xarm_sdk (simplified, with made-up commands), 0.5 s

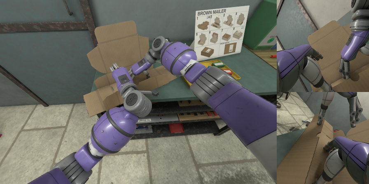R 609 -44 14, 14 6 -99, -27 96 2, 96, tips 16 -13 122, 21 106 124, 5 106 125, -13 107 122. L 540 42 99, 63 22 -75, -68 -32 -66, 96, tips 18 13 123, 21 -102 125, 4 -106 126, -12 -107 122. Base. Head -5 51. Camera 159 -6 459, 63 -5 -78, -8 -100 0
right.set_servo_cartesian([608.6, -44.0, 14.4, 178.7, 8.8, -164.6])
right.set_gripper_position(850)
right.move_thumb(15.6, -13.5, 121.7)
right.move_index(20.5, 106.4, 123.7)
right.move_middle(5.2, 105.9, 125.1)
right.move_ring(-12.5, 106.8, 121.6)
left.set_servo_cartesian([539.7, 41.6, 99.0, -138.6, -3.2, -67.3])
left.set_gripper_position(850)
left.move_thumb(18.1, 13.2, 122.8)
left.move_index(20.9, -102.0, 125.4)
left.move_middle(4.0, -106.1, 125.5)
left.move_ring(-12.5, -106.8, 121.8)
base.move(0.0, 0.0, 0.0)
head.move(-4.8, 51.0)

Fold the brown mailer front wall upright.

right.set_servo_cartesian([606.7, -46.8, -1.1, 179.1, 7.9, -164.1])
right.set_gripper_position(767)
right.move_thumb(12.7, -7.3, 122.7)
right.move_index(20.5, 106.7, 124.4)
right.move_middle(6.9, 96.2, 127.2)
right.move_ring(-12.6, 106.7, 121.6)
left.set_servo_cartesian([502.6, 21.6, 105.4, -138.2, -2.4, -68.3])
left.move_thumb(17.0, 10.4, 123.1)
left.move_index(21.0, -105.4, 124.7)
left.move_middle(4.1, -106.2, 125.5)
left.move_ring(-12.5, -106.9, 121.8)
base.move(0.0, 0.1, 0.0)
